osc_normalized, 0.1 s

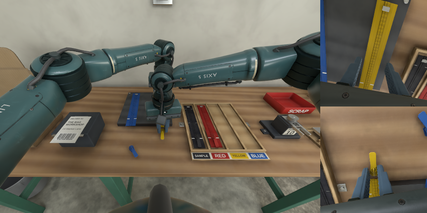R 421 -10 835, 0 0 -100, -15 99 0, 16. L 568 -10 868, -1 1 -100, 0 -100 -1, 47. Base. Head 0 39. Camera 115 0 1192, 78 0 -63, 0 -100 0

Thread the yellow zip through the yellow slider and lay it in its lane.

[0.001, -0.001, 0.003, 0.000, 0.000, 0.000, 0.83, 0.027, 0.000, -0.041, 0.000, 0.000, 0.000, 0.14, 0.000, 0.000, 0.000, 0.000, 0.000]
